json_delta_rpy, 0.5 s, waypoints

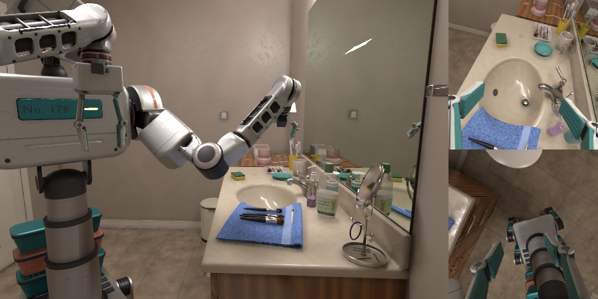R 340 38 350, 0 0 -100, -5 -100 0, 70. L 336 716 317, -55 53 -64, 69 72 1, 123. Camera 1011 -158 428, -74 65 -15, 66 75 -1

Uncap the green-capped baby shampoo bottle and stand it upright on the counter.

{"right": {"position": {"x": 0.7, "y": -0.5, "z": 0.0}, "rotation": {"roll": 0.0, "pitch": 0.0, "yaw": -8.5}}, "left": {"position": {"x": 191.0, "y": 4.9, "z": -86.8}, "rotation": {"roll": 1.1, "pitch": 1.9, "yaw": -36.8}}}
